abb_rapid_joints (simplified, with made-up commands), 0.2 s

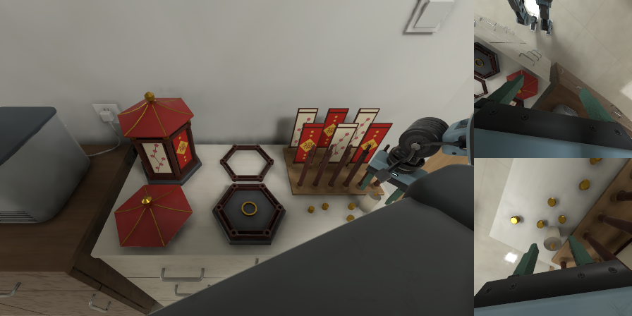R joints 27 105 -47 116 -90 55 -95, 274 -532 81, 1 0 -100, 93 38 1, 60. L joints 124 56 -75 132 -56 105 -97, 270 226 371, 0 0 -100, 0 100 0, 110. Torso joints 501. Base. Head -23 46. Camera 109 -31 578, 64 -27 -72, -39 -92 0
T_ROB_R: MoveAbsJ [26.7,105.1,-47.2,115.6,-89.6,55.1,-95.0], v10, fine, tool0;
T_ROB_R: g_MoveTo 59.6;
T_ROB_L: MoveAbsJ [124.5,56.1,-74.7,132.5,-56.2,105.4,-97.1], v10, fine, tool0;
T_ROB_L: g_MoveTo 110.0;
Set_torso [501.4];
Set_base [0.0,0.0,0.0];
Set_head [-22.7,45.7];

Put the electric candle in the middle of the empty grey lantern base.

T_ROB_R: MoveAbsJ [25.1,102.2,-47.8,113.9,-92.7,54.0,-94.1], v150, fine, tool0;
Set_base [-0.1,-0.1,0.0];
Set_head [-22.6,45.7];
